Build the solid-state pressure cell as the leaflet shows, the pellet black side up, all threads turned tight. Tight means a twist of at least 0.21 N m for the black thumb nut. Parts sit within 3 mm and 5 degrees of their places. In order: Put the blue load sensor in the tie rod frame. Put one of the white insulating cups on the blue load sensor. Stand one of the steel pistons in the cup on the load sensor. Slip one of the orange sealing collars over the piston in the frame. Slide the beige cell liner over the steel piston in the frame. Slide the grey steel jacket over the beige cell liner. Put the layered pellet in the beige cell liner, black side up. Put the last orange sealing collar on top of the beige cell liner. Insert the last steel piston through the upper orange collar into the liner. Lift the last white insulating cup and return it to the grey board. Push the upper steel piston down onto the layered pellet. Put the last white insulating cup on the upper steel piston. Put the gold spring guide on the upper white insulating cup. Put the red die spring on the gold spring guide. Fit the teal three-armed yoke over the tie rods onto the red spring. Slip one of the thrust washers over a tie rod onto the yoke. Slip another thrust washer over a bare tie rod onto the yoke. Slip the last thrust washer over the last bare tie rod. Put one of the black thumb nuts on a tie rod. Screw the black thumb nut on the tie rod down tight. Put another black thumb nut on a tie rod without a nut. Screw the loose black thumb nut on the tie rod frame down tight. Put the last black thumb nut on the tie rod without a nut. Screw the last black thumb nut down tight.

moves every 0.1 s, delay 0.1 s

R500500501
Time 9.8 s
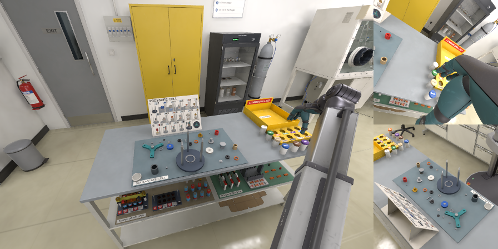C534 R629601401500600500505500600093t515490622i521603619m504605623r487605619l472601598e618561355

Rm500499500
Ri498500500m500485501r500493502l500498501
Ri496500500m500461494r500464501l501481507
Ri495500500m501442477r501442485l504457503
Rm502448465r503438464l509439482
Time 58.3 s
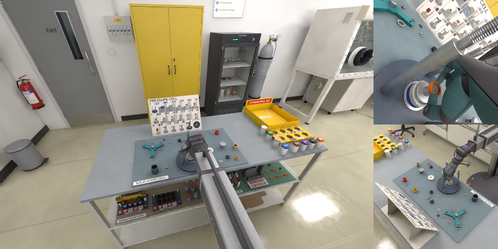C534 R500667417515598508470497595008t518527604i518568606m507533577r492529570l483531562e511619364

R501505500
R501506501
R501506501
R501505501
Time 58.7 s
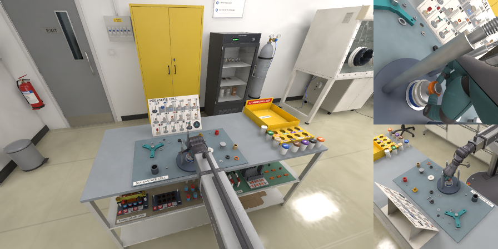C534 R500669417515598508470497595008t518527604i518568606m507533577r492529570l483531562e511621364

R501505501
R501505501
R501505500
R501505500
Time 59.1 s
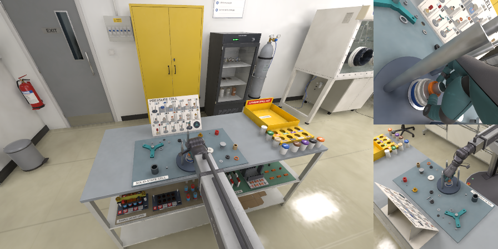C534 R500671417515598508470497595008t518527604i518568606m507533577r492529570l483531562e511623364

R501505501
R501500501
hold
hold
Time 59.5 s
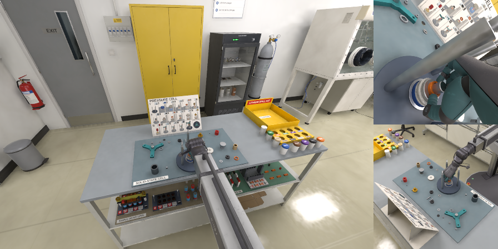C534 R500672417515598508470497595008t518527604i518568606m507534576r492529570l483531562e511623364

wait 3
R501500501t500501499i500498499r499500500l500500501
R501499501t501500500i500501500m500500501r500499500l500500499
Rt500499500m500500499r500500499l501500500
R501497500i500501500m500500499r500500499l501500500
R501488500t499498500i500501500
R501477500i500502500m500500503r500501502l500500502
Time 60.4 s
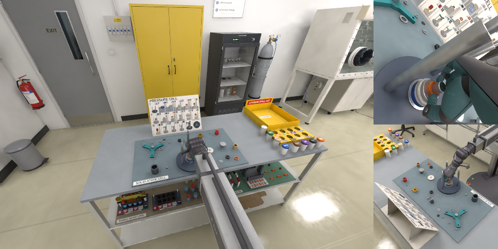C534 R501670417515598508470497595010t518526604i517569606m507533576r492529570l483530562e511621363

R501464501m500501507r500501503l499501504
R501454501m500502508r500500504l500501505
R501448500m500502507r500500504l500501504
R501447500m500502505r499501503
